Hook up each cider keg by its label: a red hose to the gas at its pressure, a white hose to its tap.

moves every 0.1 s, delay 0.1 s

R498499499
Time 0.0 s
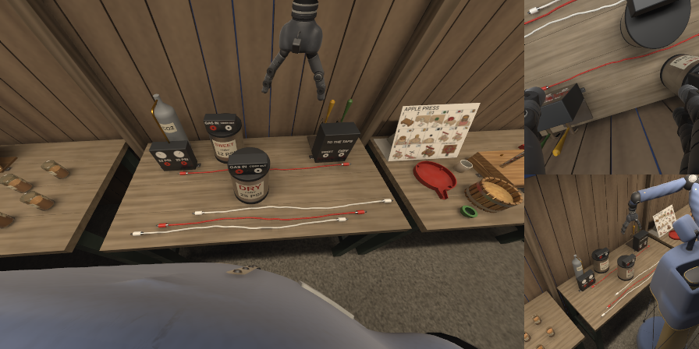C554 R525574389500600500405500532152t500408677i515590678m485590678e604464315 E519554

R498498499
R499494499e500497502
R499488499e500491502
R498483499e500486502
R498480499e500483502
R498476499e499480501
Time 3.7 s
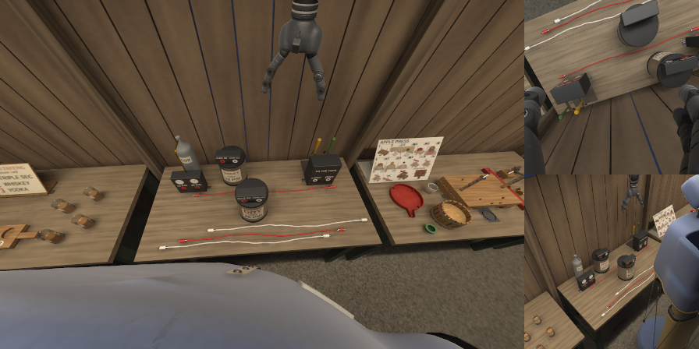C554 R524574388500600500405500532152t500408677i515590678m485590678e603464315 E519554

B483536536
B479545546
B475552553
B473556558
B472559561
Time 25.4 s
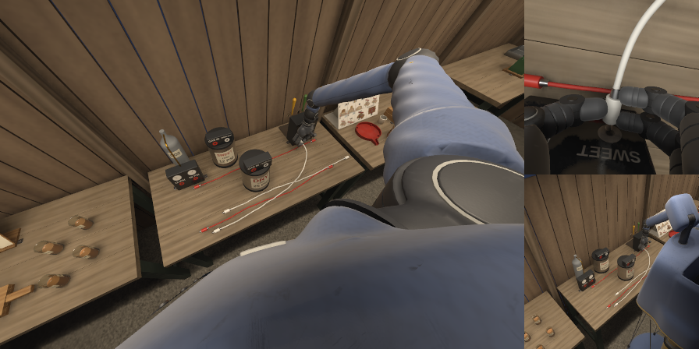C559 R568731458498600505416501446008t500485658i515516660m485515660e612572384 E474558

Rt500521486i500480489
hold
hold
R496496502e494500503
R499497497e499500501
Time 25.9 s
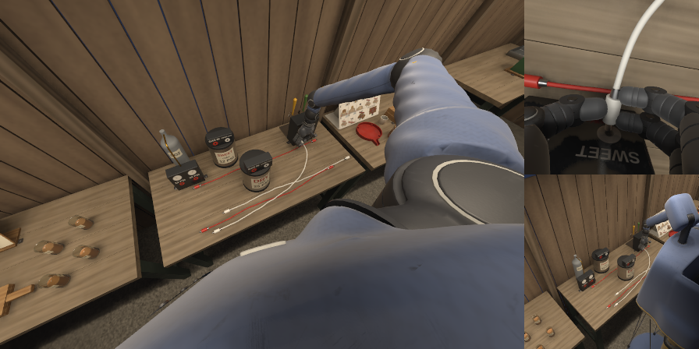C559 R568731457498600505416501446008t500485658i515516660m485515660e613572383 E474558

R501497494e502500499
R503497491e504499497
R505497488t500519488i500483490m500482491
R505497487
R505498487
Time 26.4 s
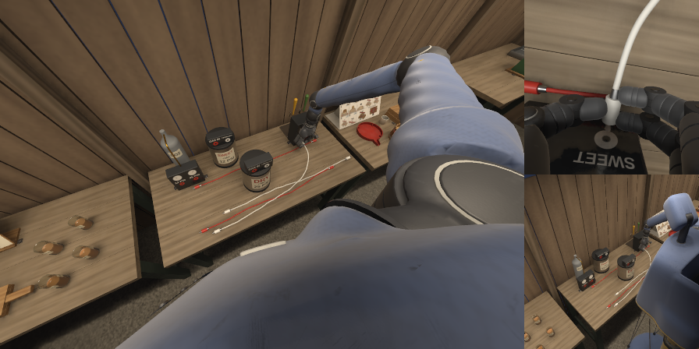C559 R570731452498600505415501447008t500484658i515515660m485515660e616570381 E474558

R505498489
hold
R500499497
hold
hold
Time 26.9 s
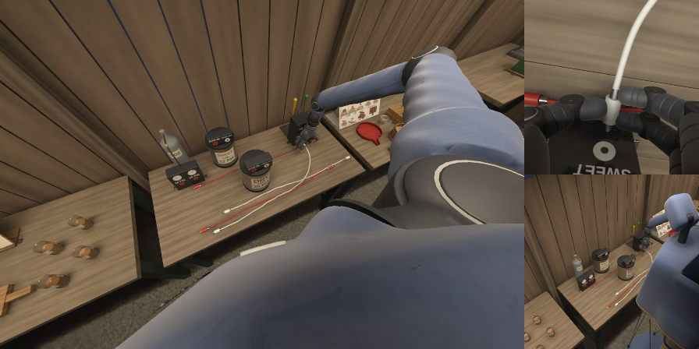C559 R571731449498600505415501447008t500484658i515515660m485515660e619570379 E474558

R498496501
R497495504
R497495506500499501500
R497496505
R497496505500499500500
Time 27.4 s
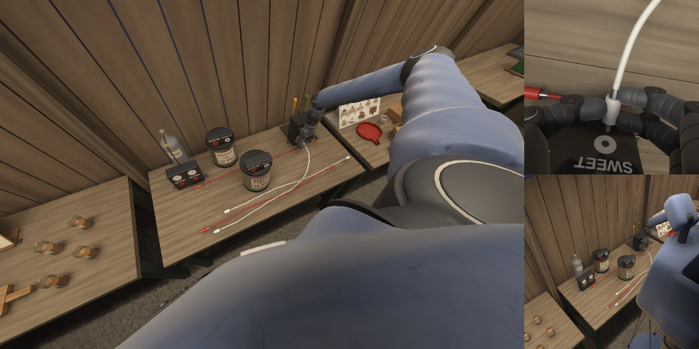C559 R570730452497600505416500446008t500484658i515515660m485515660e618570380 E474558

R496496505
R496497505
R497498505
R497498505
R496498505
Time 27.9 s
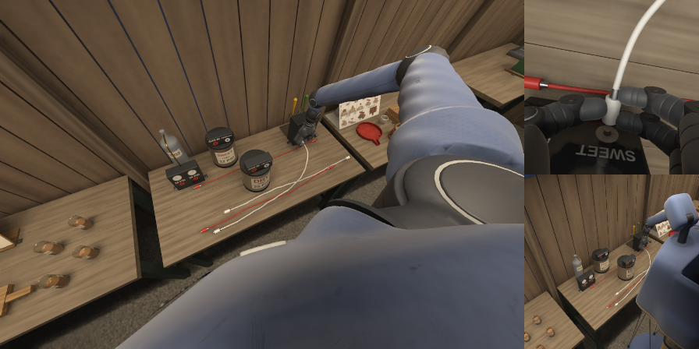C559 R569730455497600505416500446008t500484658i515515660m485515660e616570381 E474558

R496498504
R496498505
R493497512
R490497518t500521486i500481489m500480489
R494497511t500522485i500480488m500479488
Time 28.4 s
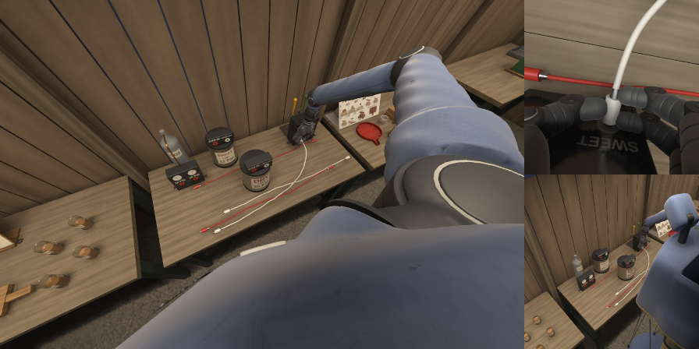C559 R567730459496600506416500445008t500485658i515516661m485515660e613572383 E474558

R498497503e488501506
R500497501e489500506
hold
hold
hold
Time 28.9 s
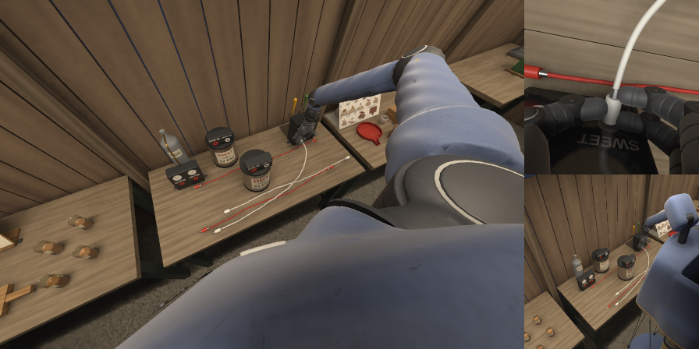C559 R567730458496600507416500445008t500485658i515516661m485515660e614570382 E474558

R499497497
R502497493
R504498490
R505498488
R505498486
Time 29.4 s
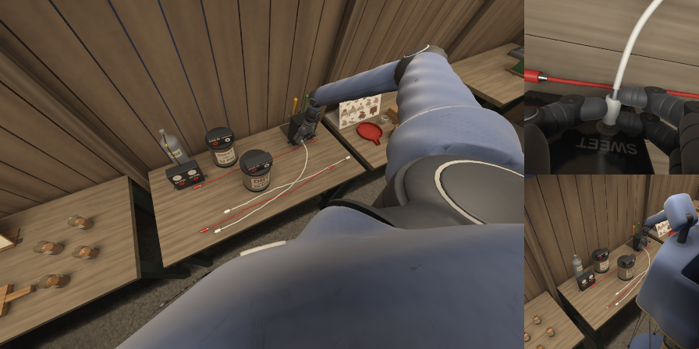C559 R568730456497600505416500446008t500485658i515515661m485515660e615570381 E474558

R505497487
R505498488
R505499490
R502499493
hold
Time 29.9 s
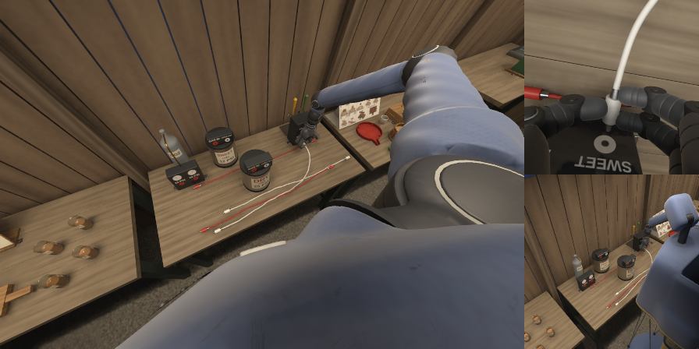C559 R571730450497600505416500445008t500485658i515515661m485515660e619569379 E474558

hold
hold
R498497502
R497497505500499499500
R496498507
R496498506
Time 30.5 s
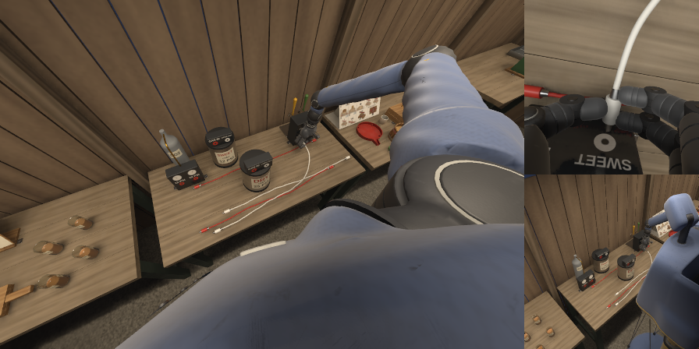C559 R570729452498600505417501445008t500485658i515515661m485515660e617569380 E474558

R497498505
R497498504
R496498504
R496498505e488503506
R496497505e489502505
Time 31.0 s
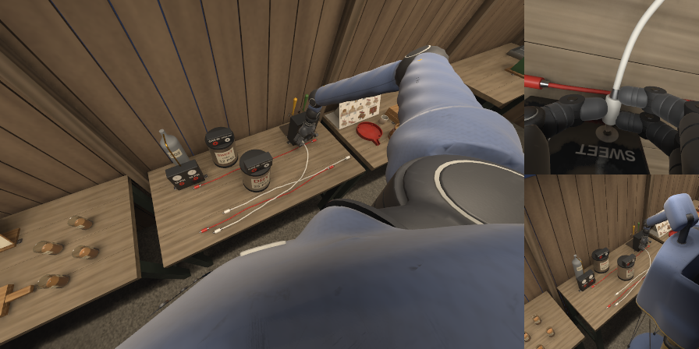C559 R568729455498600504417501445008t500485658i515515661m485515660e614570382 E474558

R497497504e491503504
R498498504
R498498504
R497497503
hold
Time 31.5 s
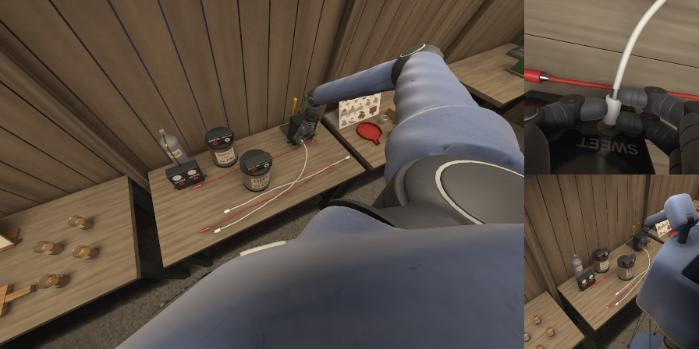C559 R568729457498600504417501445008t500485658i515516661m485515660e612570383 E474558

hold
hold
R499498501501500501500
R499498501503500501500
R499498500502500501500
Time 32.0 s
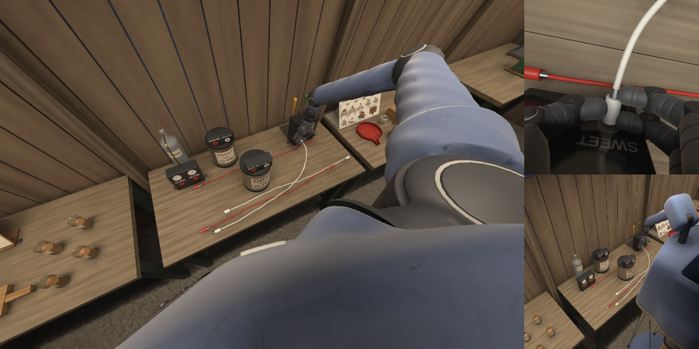C559 R567730458497600507417501445008t500485658i515515661m485515660e615570382 E474558

hold
hold
Rt500520487i500482489m500481490
R499497499t500510493i500491494m500490495
Rt500498499i500501498m500501499
Rt500493501i500505500m500505500
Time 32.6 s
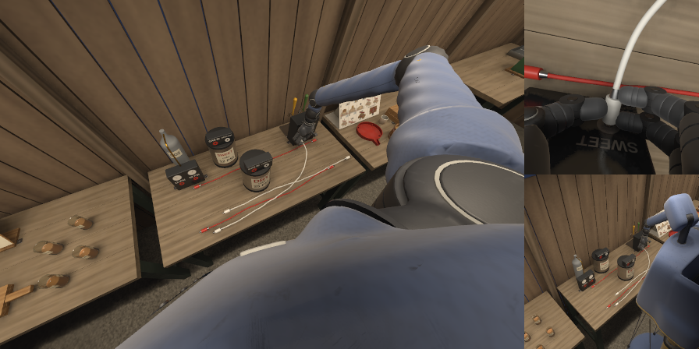C559 R567729458496600508417501445009t500484658i515516661m485515660e615570381 E474558

Rt500493501i500505500m500506500
R500498499500501500500t500494501i500505500m500505500
R500500497502503501500t500498500m500502500
R500502495503504502500i500501500
R501502494504505502500t500501500i500499500
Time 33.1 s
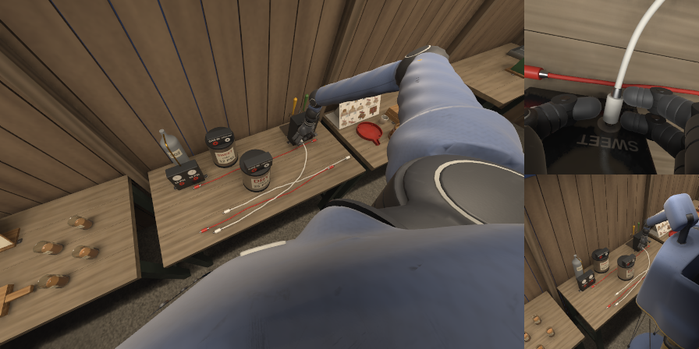C559 R567730457495599509415501447022t500477659i515522660m485521660e618570380 E474558

R501501495503505502500m500499500
R500500497502504502500
R499499498
hold
hold
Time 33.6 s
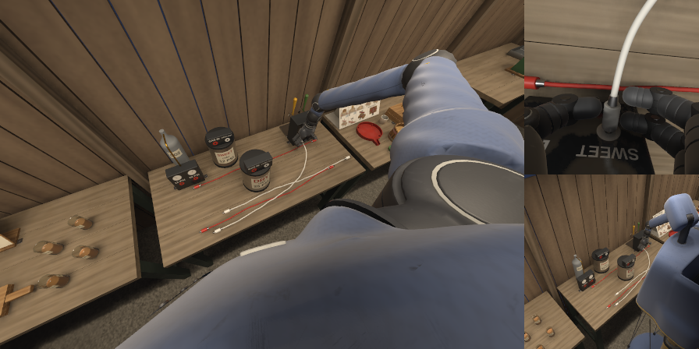C559 R567731456493599513412500452020t500478659i515521660m485520660e620571378 E474558

Rt500504500i500496500m500496500
Rt500505500i500495500m500495500
Ri500495500m500495500
Rt500499500i500495500m500500499
Ri500495500m500500499
